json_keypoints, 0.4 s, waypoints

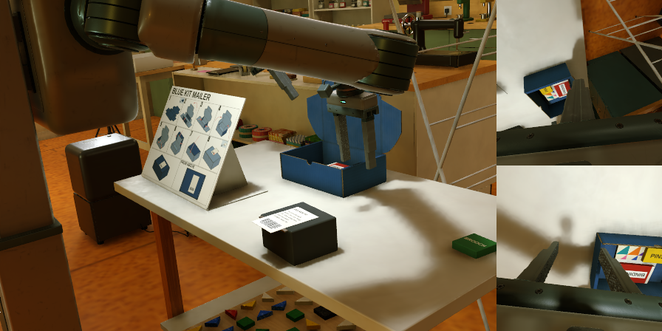R 648 -126 110, 9 0 -100, 2 100 0, 79. L 771 286 208, 26 -52 -81, 96 5 27, 0. Base. Camera -246 -1100 516, 49 82 -29, 84 -54 -10
{"right": {"points": [637.0, -126.3, 229.4, 646.8, -175.5, 109.7, 648.7, -76.3, 110.1]}, "left": {"points": [740.0, 347.9, 305.4, 780.8, 286.0, 210.5, 761.6, 285.0, 205.1]}, "base": [0.0, 0.0, 0.000]}

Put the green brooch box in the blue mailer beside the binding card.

{"right": {"points": [616.1, -288.0, 212.5, 627.3, -338.6, 93.4, 634.6, -239.6, 93.5]}, "left": {"points": [739.9, 347.2, 305.7, 782.0, 285.6, 211.0, 760.4, 284.4, 204.9]}}
